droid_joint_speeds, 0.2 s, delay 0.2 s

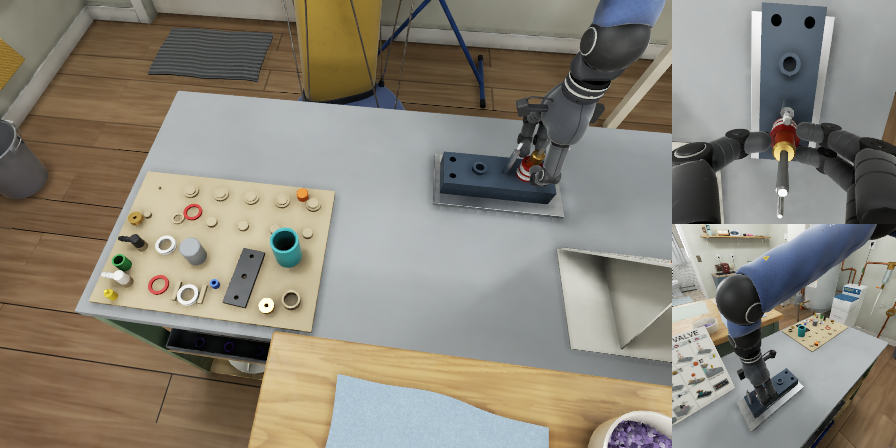R joints 101 1 -118 74 -67 17 6, 857 120 85, 1 -2 -100, -92 39 -2, 27, tips 0 -26 158, 15 23 160, -15 24 160. Torso joints 675. Base. Camera 1214 -357 704, -47 11 -88, 26 96 -2

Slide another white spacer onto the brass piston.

[0.07, 0.01, 0.05, 0.03, -0.06, 0.05, 0.00, 0.75, 0.000, -0.006, 0.000, 0.000, 0.008, 0.000, 0.000, 0.008, 0.000, 0.000, 0.000, 0.000, 0.00]
